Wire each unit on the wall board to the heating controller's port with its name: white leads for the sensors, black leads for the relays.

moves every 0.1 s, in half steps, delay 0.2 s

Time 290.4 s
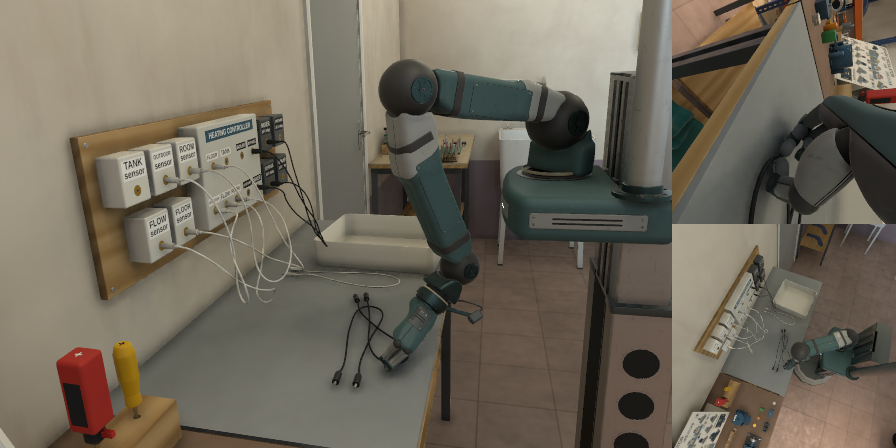C517 R517642482453584529448500415000t517536606i519556607m507543574e528512483

Rm500500497
Ri500496499m500500497
Rm500500497
Ri501495499m500500497
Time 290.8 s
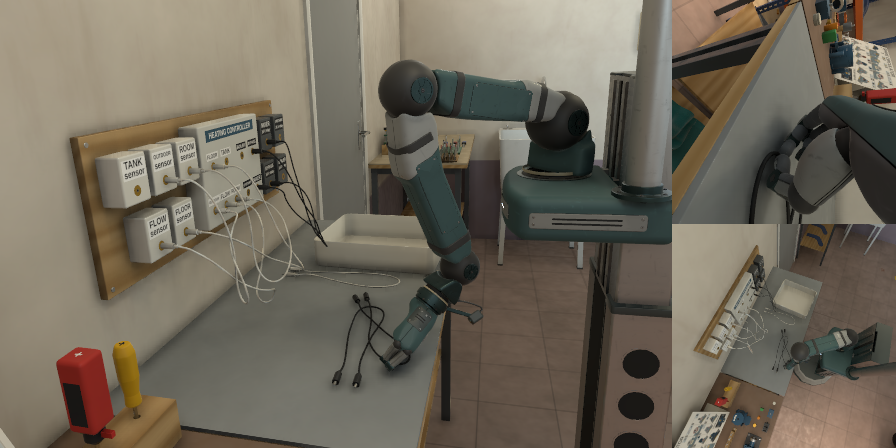C517 R517643482454584529448500415000t518539604i519553606m507544571e528512483

R500498503t500504498m500500497
R500478506500502497500m500500497
R497450508497506494500t501505498i501495498m500500497
R489422518493518490500t500504499i500496499m500500497
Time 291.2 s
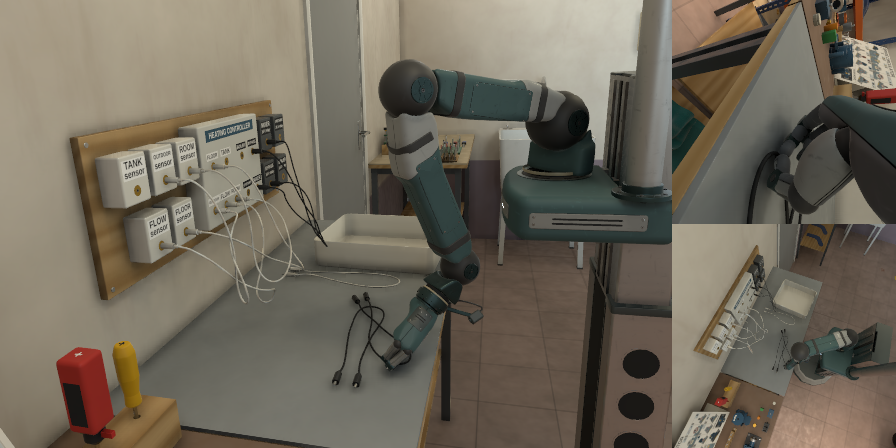C517 R517642482454584529448500415000t518539605i519553606m507544568e528512483

R480404529490528483500t500502500i500498500m500501498
R476394536485536478500t500503499i500497499
R476392538485540478500
R475392541485540478500t500504498i501496498
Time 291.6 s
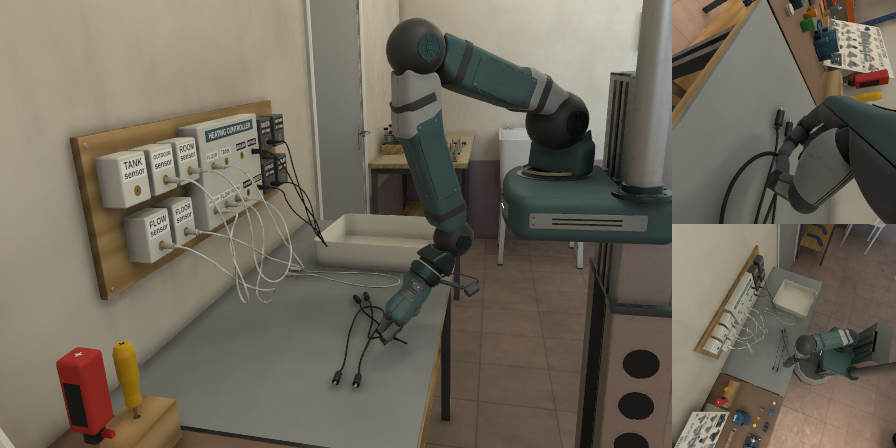C517 R515627486464589530438501422000t518539606i519552607m507544564e534492489

R474392543484542479500t500505498
R472396544482544484500t500506497i501495497m500500499
R471398545482544486500t501507497i501494497
R471402548481546491500t501507496i501493496
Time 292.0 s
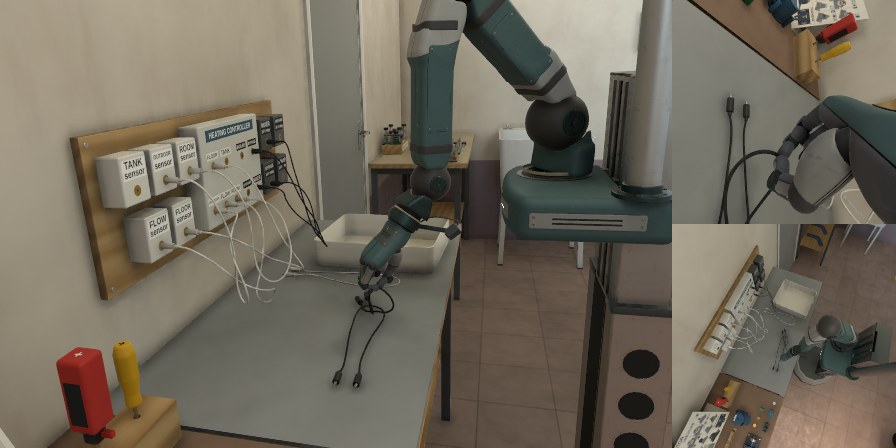C517 R510601495490596524415504447000t518539606i520552608m507545564e560460506

R472404552479550492500
R469408555478552496500t500508496
R470410557477552502500
R471414554477548505500
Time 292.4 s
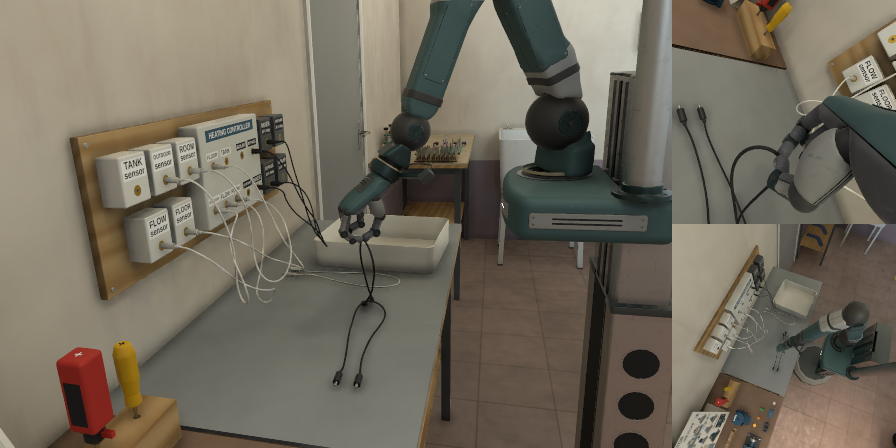C517 R505583503502599512403505475000t518539607i519552608m507545563e575452512

R474414551480544505500
R477412546483538505500
R483412537486530505500
R489412526490520504500
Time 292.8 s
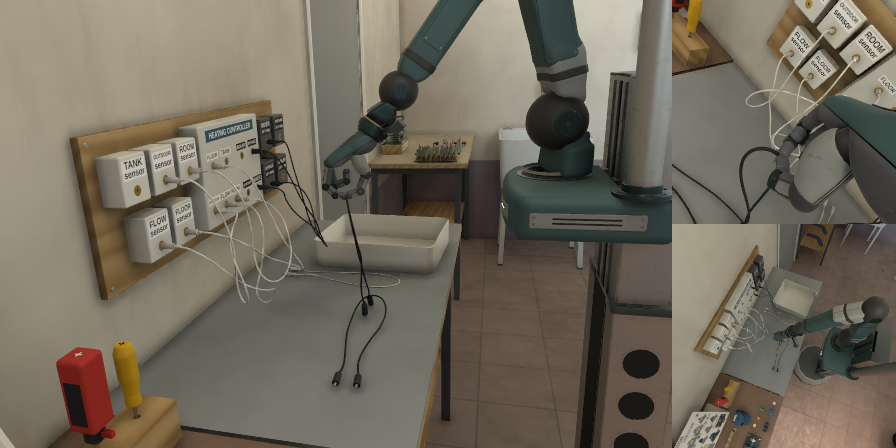C517 R499564513501600494401501511000t518539607i519552608m507545563e590448515

R494412517494512503500
R497414508497506500500
R498418504
R499434501
